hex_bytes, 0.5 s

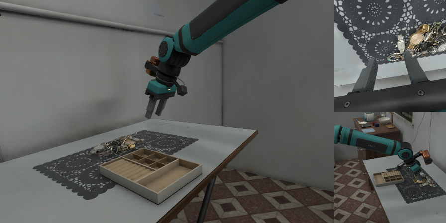R -54 127 714, -36 90 24, -56 0 -83, 47. Camera 234, -1 17 99, 100 5 0

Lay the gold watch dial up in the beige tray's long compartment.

77D921A44821818810BF1
